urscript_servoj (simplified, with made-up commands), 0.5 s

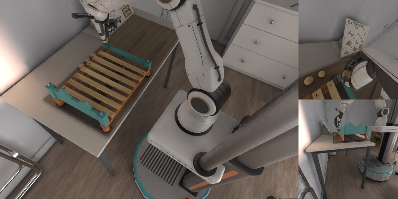R joints 8 31 95 -57 42 69, 721 -170 938, -1 1 -100, 59 -80 -1, 27, tips 22 42 176, 34 89 178, 9 91 178, -14 57 93, -30 56 84. Torso joints 541. Base. Camera 81 421 1617, 24 -48 -84, -83 -55 8
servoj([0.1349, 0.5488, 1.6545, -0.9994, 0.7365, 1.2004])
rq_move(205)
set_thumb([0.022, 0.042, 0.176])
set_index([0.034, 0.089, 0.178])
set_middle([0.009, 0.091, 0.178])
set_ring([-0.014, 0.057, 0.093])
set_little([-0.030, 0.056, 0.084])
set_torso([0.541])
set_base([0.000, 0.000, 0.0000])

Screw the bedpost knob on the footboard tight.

servoj([0.1750, 0.5079, 1.7223, -0.9250, 0.5475, 1.0723])
rq_move(238)
set_thumb([0.022, 0.054, 0.173])
set_index([0.033, 0.083, 0.176])
set_middle([0.009, 0.085, 0.176])
set_ring([-0.014, 0.057, 0.090])
set_little([-0.029, 0.056, 0.081])
set_base([0.000, 0.000, 0.0002])
